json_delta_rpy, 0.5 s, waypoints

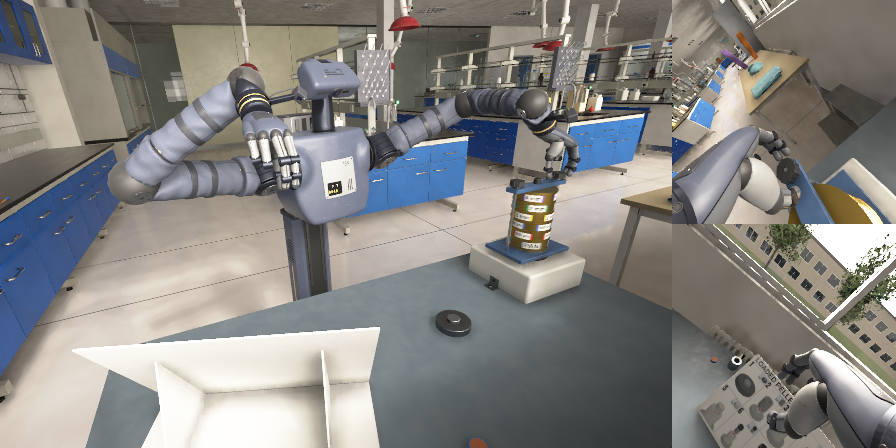R 420 -344 427, 26 -6 -96, 94 -20 26, 46, tips 15 16 125, 24 78 126, 6 78 125, -10 40 66, -22 39 60. L 566 439 321, 2 4 -100, -37 -93 -4, 45, tips 15 -17 125, 24 -77 126, 6 -77 125, -10 -40 66, -21 -39 60. Base. Camera 935 -609 574, -75 54 -38, 60 80 -5

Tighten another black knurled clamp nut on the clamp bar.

{"right": {"position": {"x": 0.2, "y": 0.1, "z": -0.2}, "rotation": {"roll": -0.1, "pitch": 0.0, "yaw": 0.0}, "grip": 0.49, "thumb": {"thumb_x": -0.2, "thumb_y": -0.3, "thumb_z": -0.2}, "index": {"index_x": 0.0, "index_y": 0.2, "index_z": 0.0}, "middle": {"middle_x": 0.0, "middle_y": 0.2, "middle_z": 0.0}, "ring": {"ring_x": 0.0, "ring_y": 0.9, "ring_z": -0.6}, "little": {"little_x": 0.2, "little_y": -0.1, "little_z": 0.0}}, "left": {"position": {"x": 0.0, "y": 0.2, "z": 0.2}, "grip": 0.28, "thumb": {"thumb_x": 0.1, "thumb_y": -8.3, "thumb_z": 0.0}, "index": {"index_x": 0.0, "index_y": 11.0, "index_z": 0.0}, "middle": {"middle_x": 0.0, "middle_y": 9.2, "middle_z": 0.0}, "ring": {"ring_x": 0.0, "ring_y": 0.1, "ring_z": -0.1}, "little": {"little_x": 0.1, "little_y": 0.0, "little_z": -0.5}}, "base": {"forward": 0.2, "left": 0.0, "turn_left": 0.0}}
